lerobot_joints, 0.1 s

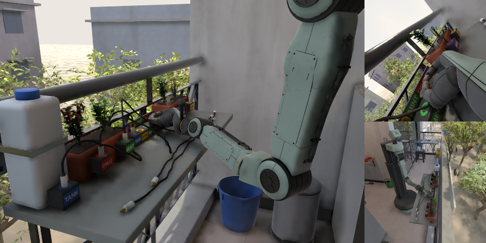R joints 13 1 99 20 -18 64, 719 -74 57, 85 50 -16, 51 -86 2, 0, tips 22 50 128, 25 61 130, 8 53 77, -13 51 68. Torso joints 537. Base. Camera -155 613 371, 68 -68 -28, -70 -71 0
{"j1.pos": 12.7, "j2.pos": 1.5, "j3.pos": 98.9, "j4.pos": 19.5, "j5.pos": -18.0, "j6.pos": 64.2, "grip.pos": 0, "thumb_x.pos": 21.7, "thumb_y.pos": 49.5, "thumb_z.pos": 128.3, "index_x.pos": 25.4, "index_y.pos": 61.3, "index_z.pos": 129.9, "middle_x.pos": 7.8, "middle_y.pos": 53.1, "middle_z.pos": 76.6, "ring_x.pos": -13.5, "ring_y.pos": 51.2, "ring_z.pos": 68.0, "t1.pos": 536.7, "forward.pos": 0.0, "left.pos": 0.0, "turn_left.pos": 0.0}

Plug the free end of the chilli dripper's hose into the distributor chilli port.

{"j1.pos": 14.2, "j2.pos": 2.0, "j3.pos": 95.8, "j4.pos": 35.2, "j5.pos": -18.5, "j6.pos": 49.5, "grip.pos": 0, "thumb_x.pos": 27.9, "thumb_y.pos": 78.2, "thumb_z.pos": 106.2, "index_x.pos": 32.3, "index_y.pos": 34.7, "index_z.pos": 107.0, "middle_x.pos": 8.7, "middle_y.pos": 53.8, "middle_z.pos": 77.0, "ring_x.pos": -13.5, "ring_y.pos": 51.7, "ring_z.pos": 67.2, "t1.pos": 535.6, "forward.pos": 0.0, "left.pos": 0.0, "turn_left.pos": 0.0}
